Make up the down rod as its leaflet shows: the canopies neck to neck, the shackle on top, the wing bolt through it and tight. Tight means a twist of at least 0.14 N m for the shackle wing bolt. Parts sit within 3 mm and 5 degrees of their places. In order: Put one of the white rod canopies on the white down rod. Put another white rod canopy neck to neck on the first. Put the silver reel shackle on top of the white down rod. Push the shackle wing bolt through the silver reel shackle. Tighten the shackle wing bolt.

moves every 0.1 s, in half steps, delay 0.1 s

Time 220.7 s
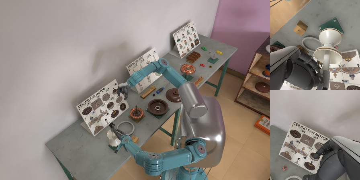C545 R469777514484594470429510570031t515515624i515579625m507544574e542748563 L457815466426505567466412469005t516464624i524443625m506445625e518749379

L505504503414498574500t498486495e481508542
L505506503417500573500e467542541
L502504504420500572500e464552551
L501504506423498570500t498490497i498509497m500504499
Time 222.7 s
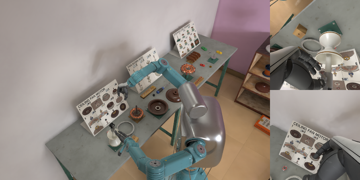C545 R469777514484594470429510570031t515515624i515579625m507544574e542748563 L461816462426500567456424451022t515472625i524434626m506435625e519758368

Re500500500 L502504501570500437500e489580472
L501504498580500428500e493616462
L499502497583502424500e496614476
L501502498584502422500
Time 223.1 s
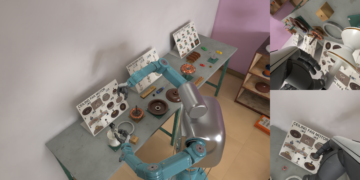C545 R469777513484594470429510570031t515515624i515579625m507544574e542748563 L461816462426501567433493426022t515472625i524434626m506435625e517777364

L500500500585500423500
L500502500584498425500
L499500502584498425500
L499500502585498423500
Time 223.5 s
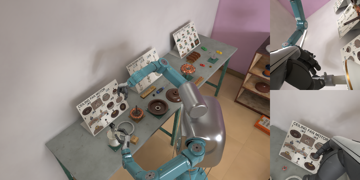C545 R469777514484594470429510570031t515515624i515579625m507544574e542747563 L461816462427501568452570447022t515472625i524434626m506435625e517795366

L500502500585498423500e503572525
L502502501584498422500
L501500503584498422500
L501500503584498422500e509554527
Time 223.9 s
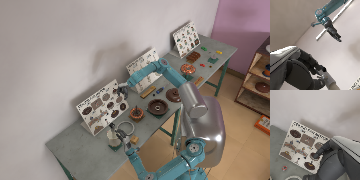C545 R469777514484594470429510570031t515515624i515579625m507544574e542748563 L461816462427501568497600496022t515472625i524434626m506435625e517806370

L501500503584498422500
L501500503583498424500
L501500503583498424500e523560524
L502500504584500422500e545584530
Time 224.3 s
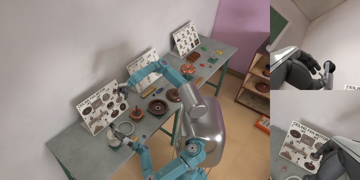C545 R469777514484594470429510570031t515515624i515579625m507544574e542748563 L461816462427500568549569553022t515472625i524434626m506435625e520817375

L502500504583500424500e565604543
L500498500581498426500e573604564
L499498497580498428500e570592588
L499498497577498430500e560570601
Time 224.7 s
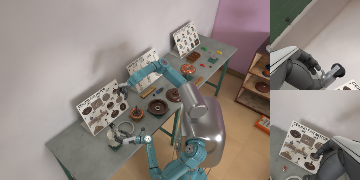C545 R469777514484594470429510570031t515515624i515579625m507544574e542748563 L461816463427501568568490573022t515472625i524434626m506435625e532837384

L498498496571498436500
L499498497552500455500
L500500500523500479500
hold
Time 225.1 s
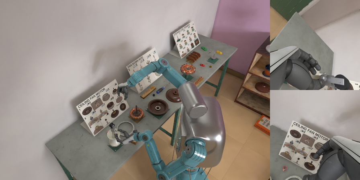C545 R469777514484594470429510570031t515515624i515579625m507544574e542748563 L461816462427500568548430552022t515472625i524434626m506435625e540847401

hold
hold
L489498507
L478498517
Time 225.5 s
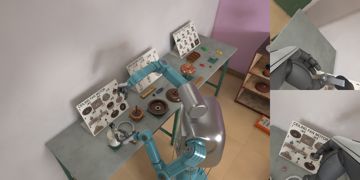C545 R469777514484594470429510570031t515515624i515579625m507544574e542748563 L461816463427500568546427551022t515472625i524434626m506435625e539846403

L478500520
L483500516t500497500i500505500m500502500
L490498508t500494500i500507500m500505500
L495498504i500507500
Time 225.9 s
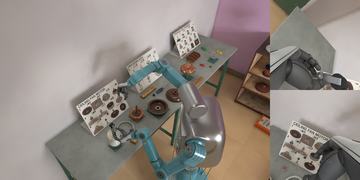C545 R469777514484594470429510570031t515515624i515579625m507544574e542748563 L457816466427501568546428551021t515471625i524435626m506435625e538845405

Lt500495500i500507499m500505500
L500502500498500503500t500495500i500507499m500505500
L500502500482500517500t500495500i500506500m500502500
L500500500462500535500t500496498i499501499m500501499e500500469
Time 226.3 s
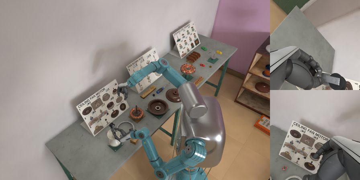C545 R469777514484594470429510570031t515515624i515579625m507544574e542748563 L456816466426500568548430553008t516466625i525444626m506441626e538845405

L500500500445500551500t500490496i498503498m500503498
L500502500433500562500t501484494i498506497m500506497
L500502500426500569500t500484494i498508497e515506457
L500502500421500574500t500485495m499507497
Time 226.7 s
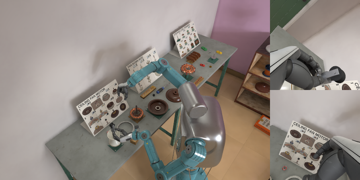C545 R469777514484594470429510570031t515515624i515579625m507544574e542748563 L456816467426500568566482573007t516464624i524444625m507441625e539845396

L500502500417500576500e494486445
L501502498417500576500
L501502498417500576500e477466443
L500502500417500576500
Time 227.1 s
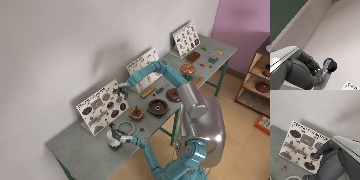C545 R469777514484594470429510570031t515515624i515579625m507544574e542748563 L456816467426500567557552563006t516464624i524444626m506442625e538843387

L498502499416502575500e458440446
L497502498417502573500
L497500498419500574500
L498500499417500576500
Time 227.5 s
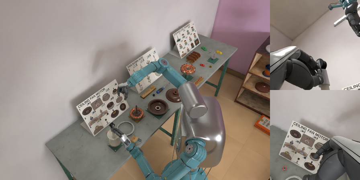C545 R469777514484594470429510570031t515515624i515579625m507544574e542748563 L456816467426500568512598513006t516464624i524444625m506442625e530831376

L497498498417502576500
L498498496417502576500
L498496499417500576500e468404468
L498496499417500576500e466384474
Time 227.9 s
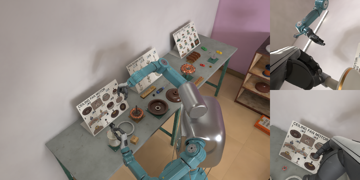C545 R469777514484594470429510570031t515515624i515579625m507544574e542748563 L456816467426500568458579455006t516464624i524444625m506442625e523815368

L498496499416500575500t499486495e471370482
L498496499416500575500e479366492
L500496500419502574500e485366505
L498496499419500574500e492370516
